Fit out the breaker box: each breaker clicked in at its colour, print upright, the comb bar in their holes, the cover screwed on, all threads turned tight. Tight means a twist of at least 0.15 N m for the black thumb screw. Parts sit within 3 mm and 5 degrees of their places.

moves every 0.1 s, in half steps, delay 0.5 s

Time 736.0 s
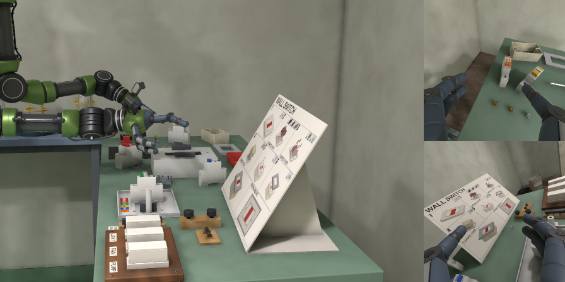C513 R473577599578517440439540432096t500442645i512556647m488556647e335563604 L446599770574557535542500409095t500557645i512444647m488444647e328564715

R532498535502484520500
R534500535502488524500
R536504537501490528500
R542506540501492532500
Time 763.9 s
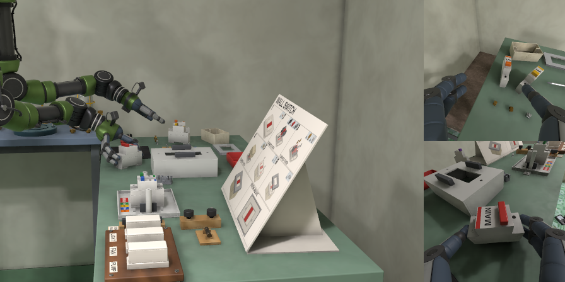C513 R434611672561556444433500426079t500453645i512548647m488549647e351564614 L446599770574557535542500409095t500557645i512444647m488444647e328564715

R498490498500500500500
R500478498
R500452496500502500500
R501420492500506500500
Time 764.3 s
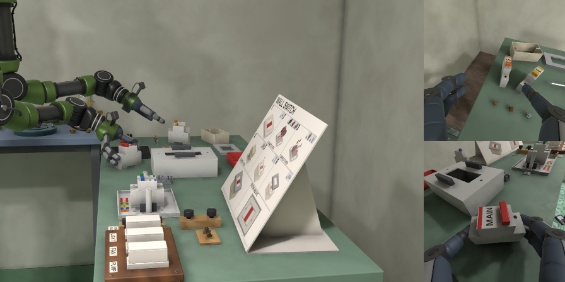C513 R434612672561556444433500426073t500458645i512548647m488548647e351564614 L446599770574557535542500409095t500557645i512444647m488444647e328564715

R505396473500512500500
R515388444500518500500
R524402413500524500500
R531422388498528500500
R536442374498528498500
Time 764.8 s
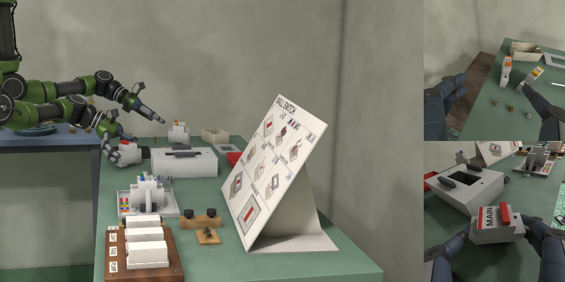C513 R434607672561556444432500426073t500458645i512548647m488548647e351564613 L446599770574557535542500409095t500557645i512444647m488444647e328564715

R537458366500528498500
R536472362500528498500
R538480360500528498500
R538488358498526498500
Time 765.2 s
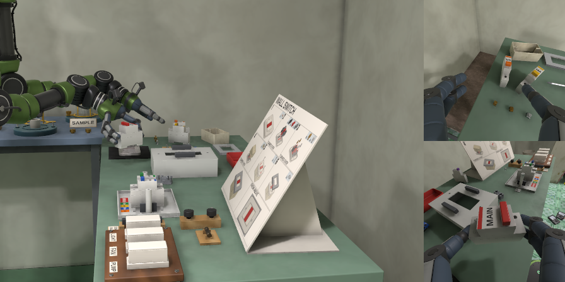C513 R437590663555557438425500434073t500458645i512548647m488548647e350564610 L446599770574557535542500409095t500557645i512444647m488444647e328564715

R540494357498526498500
R540498357498526498500
R540502357500528498500
R540508359500530500500
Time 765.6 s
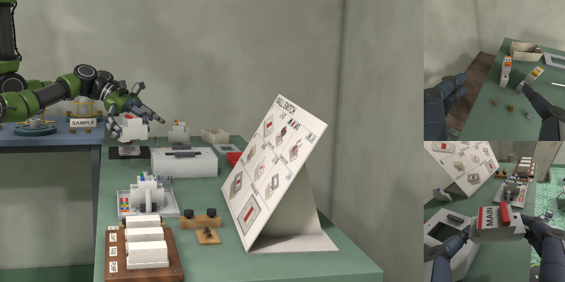C513 R444584641544557430416500446073t500458645i512548647m488548647e347564606 L446599770574557535542500409095t500557645i512444647m488444647e328564715

R540514359500532500500
R536532380500530498500
R525558411500526498500
R515574448498518498500
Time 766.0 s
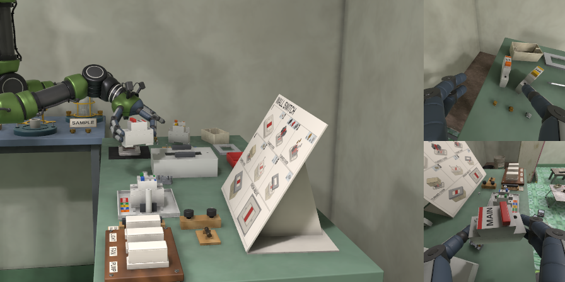C513 R450583618533556424408500460073t500458645i512548647m488548647e345564605 L446599770574557535542500409095t500557645i512444647m488444647e328564715

R506578475
R501564492
R500546498
R498528500
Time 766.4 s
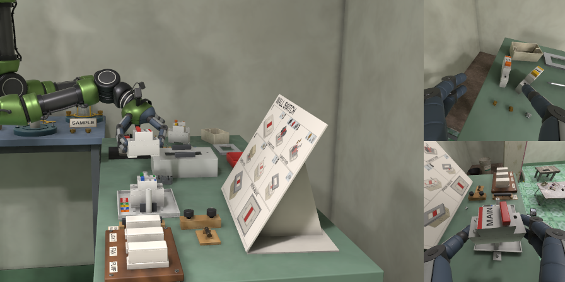C513 R457586596520556420403500476073t500458645i512548647m488548647e349564607 L446599770574557535542500409095t500557645i512444647m488444647e328564715

hold
hold
hold
R498500500
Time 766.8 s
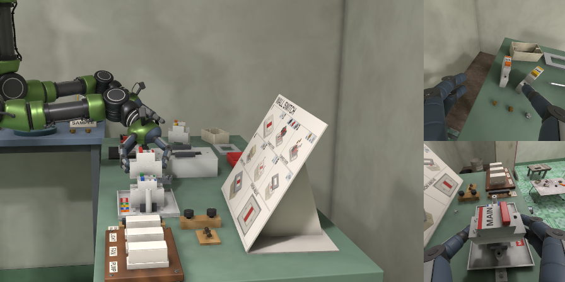C513 R458598591515555418402500482073t500458645i512548647m488548647e350564608 L446599770574557535542500409095t500557645i512444647m488444647e328564715

hold
hold
hold
hold
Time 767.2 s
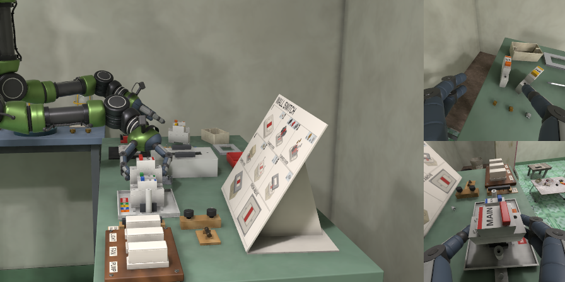C513 R458601591515555418402500482073t500458645i512548647m488548647e350564608 L446599770574557535542500409095t500557645i512444647m488444647e328564715

hold
hold
R498498500
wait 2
R496508496502500498500
R495518492501502494500
R493530491503502490500
R493534491503502488500
R493532495
R496528498
R498518500
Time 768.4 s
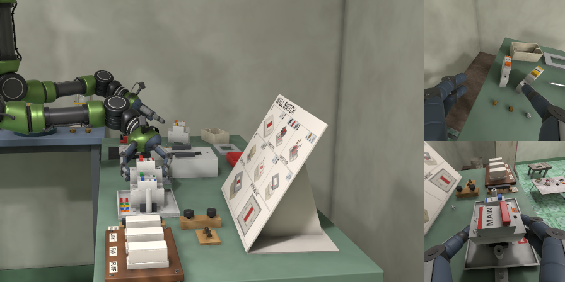C513 R458602591515556418402502482073t500458645i512548647m488548647e350564608 L446599770574557535542500409095t500557645i512444647m488444647e328564715

R502510500
R504502502500498502500
R506502501498498504500
R506502501499500510500
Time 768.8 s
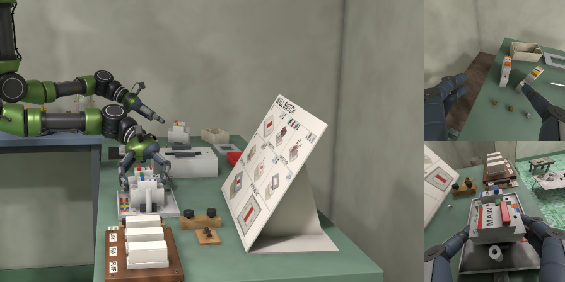C513 R457608590517556419402507483073t500458645i512548647m488548647e349564607 L446599770574557535542500409095t500557645i512444647m488444647e328564715

R504504500497500512500
R502510498499500510500
R499518494
R499524492
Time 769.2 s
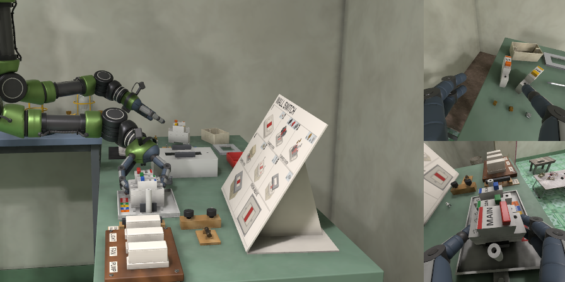C513 R458609590518556419402506483073t500458645i512548647m488548647e350564608 L446599770574557535542500409095t500557645i512444647m488444647e328564715

R497528490
R497528490i500462494m500462494
hold
R497516494
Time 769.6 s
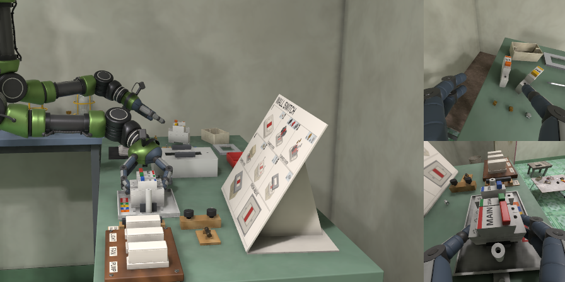C513 R459610590514555418401500483073t500459645i512549647m488549647e352564608 L446599770574557535542500409095t500557645i512444647m488444647e328564715

R496506498
R496500500
R496496500
R496496500
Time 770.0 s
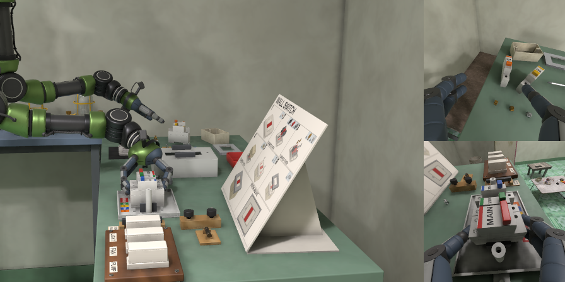C513 R459610590514555418402500483073t500459644i512549647m488549646e353564608 L445599771574557535542500409095t500557645i512444647m488444647e328564715

hold
hold
hold
hold
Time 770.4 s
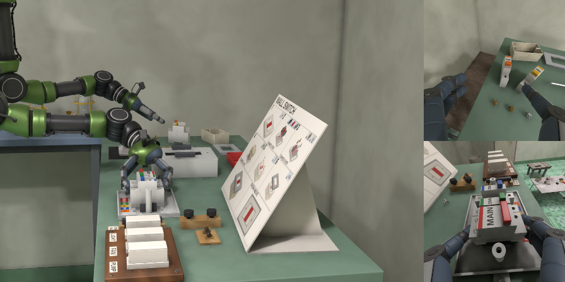C513 R459610590514556418401499483073t500459644i512549647m488549646e352564608 L446599770574557535542500409095t500557645i512444647m488444647e328564715

R496496500t500523496i500480499m500480499 L498492498499498492500
R496494500t500501500i500500501m500500501 L500488496501494486500
R496484500t500499500i500501500m500501500 L503482494499488474500
R498472500t500498500i500503500m500503500 L509480487501482466500
R498448500t500498500i500503500m500503500 L514480482500478462500
R498430500t500489500i500508500m500508500 L522482478500474462500
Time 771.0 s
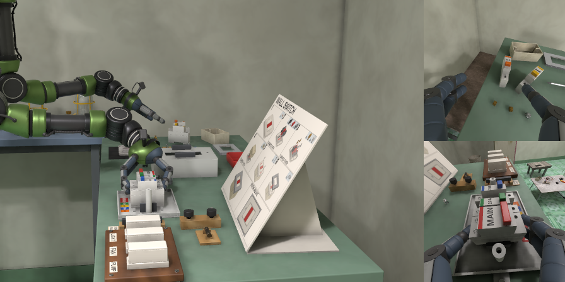C513 R459610590514556418401499483073t500459644i512549647m488549646e352564608 L446599770574557535543500409095t500557645i512444647m488444647e328564715

R498412498t500480500i500512500m500512500 L527486473498470464500
R498406498t500485501i500508500m500508500 L533488469499468468500
R498418498t500493500i500502499m500501499 L537494466497466474500
R498438500t500499500i500498499 L539496466498464482500
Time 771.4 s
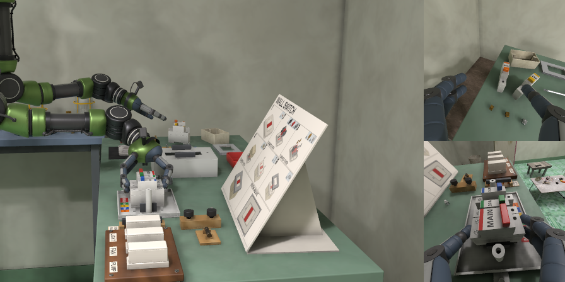C513 R459607590514556418401500483079t500456645i512552647m488552647e351564608 L448596769579546540548493413095t500557645i512444647m488444647e324564713

R498464500 L535500468497466490500
R498482500 L531500471498470498500
L527502473496474502500
L526498477496476504500
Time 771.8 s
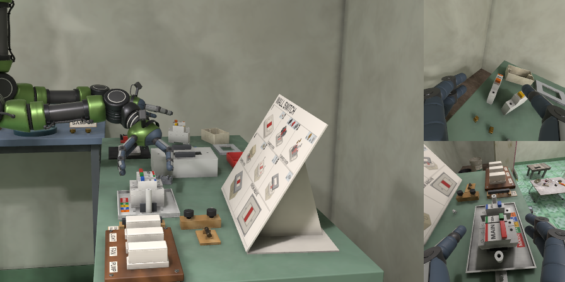C513 R458593590514556418401500483106t500439645i512562647m488562647e350564608 L453593765579530553560482422095t500557645i512444647m488444647e322564713

L524498480497478506500
L524500478495478513500
L528502477494476519500
L530506475491474527500
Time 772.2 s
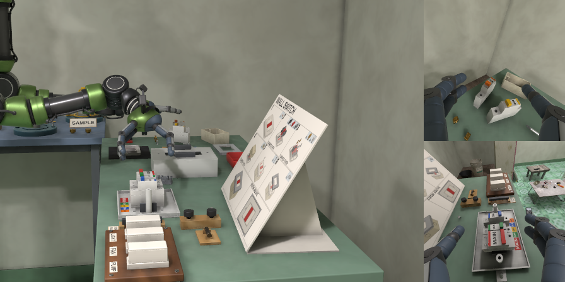C513 R458587590514556418401500483104t500439645i512560646m488560646e351564608 L459593761569527567572478434095t500557645i512444647m488444647e326564715

L530508475489474531500
L524508478487478535500
L518508482487482533500
L511506487491488527500
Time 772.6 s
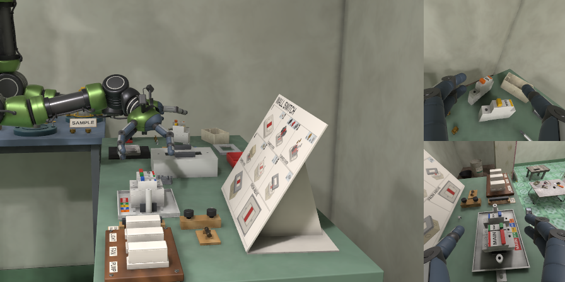C513 R458587590514556418401500483104t500439645i512560646m488560646e351564608 L463593758558531575581480445095t500557645i512444647m488444647e333564716

L503504494494492519500
L500502496
hold
hold
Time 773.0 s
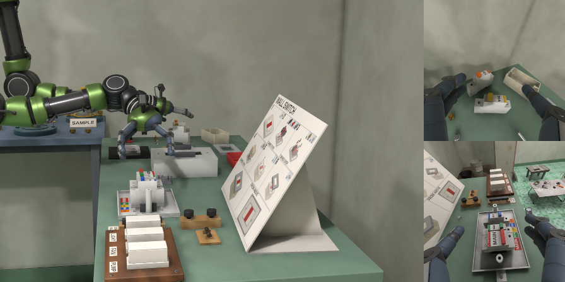C513 R458587590514556418401500483104t500439645i512560646m488560646e351564608 L467594754541545580591492458095t500557645i512444647m488444647e344563716

hold
hold
hold
hold
